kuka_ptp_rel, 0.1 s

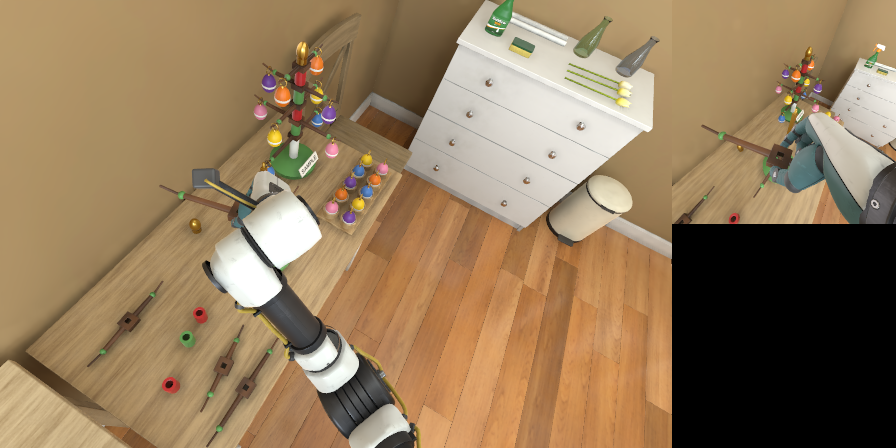R joints 52 30 91 1 -104 67, 576 -489 375, 44 13 -89, 27 -96 -1, 18, tips 16 23 124, 15 67 125, 7 45 63, -10 43 56, -22 42 50. Torso joints 339. Base. Camera 342 -233 904, 14 -52 -84, -86 -49 16

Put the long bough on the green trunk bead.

PTP_REL {A1 2.19, A2 1.19, A3 -3.66, A4 -0.60, A5 1.03, A6 0.09}
GRIP(2.5)
